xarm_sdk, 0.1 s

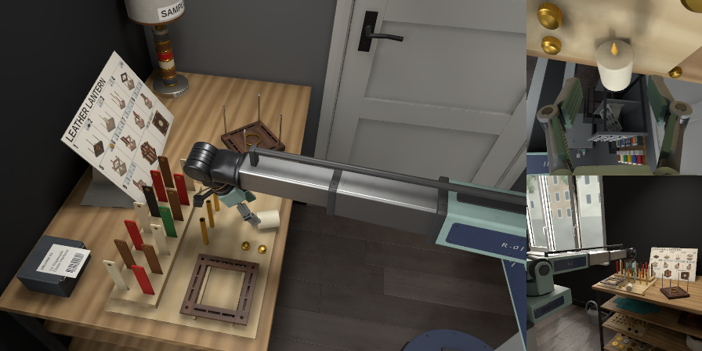R 740 -163 88, -47 -17 -87, 35 -94 0, 68. Base. Camera 604 458 917, 12 -66 -74, -98 -19 1
arm.set_servo_cartesian([739.9, -163.1, 88.0, -179.7, 29.8, 20.7])
arm.set_gripper_position(602)
base.move(0.0, 0.0, 0.0)

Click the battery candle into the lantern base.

arm.set_servo_cartesian([735.9, -164.7, 79.0, -179.7, 29.8, 20.6])
base.move(-0.2, 0.0, 0.0)
